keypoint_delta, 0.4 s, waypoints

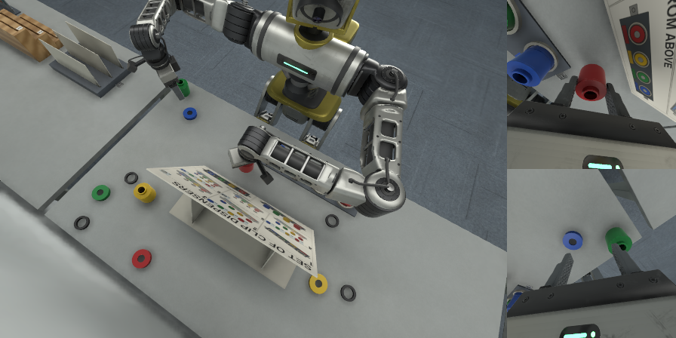R -247 646 596, 14 99 7, -46 0 89, 72. L 4 665 322, -8 97 24, -95 0 -32, 51. Base. Camera 744, 4 91 41, 100 -4 0

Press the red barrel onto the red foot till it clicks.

R479502566496497484549497502 L632487437511499503492499496
